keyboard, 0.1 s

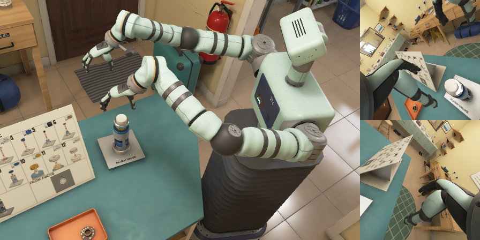R -168 798 871, 0 100 0, -98 0 -20, 68, tips 13 -1 105, 18 79 105, 4 80 105. L -80 803 707, 0 100 0, 99 0 13, 79, tips 13 7 104, 18 -86 105, 4 -85 105. Base. Camera 1105, 11 76 64, 99 -15 0

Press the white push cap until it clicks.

esc
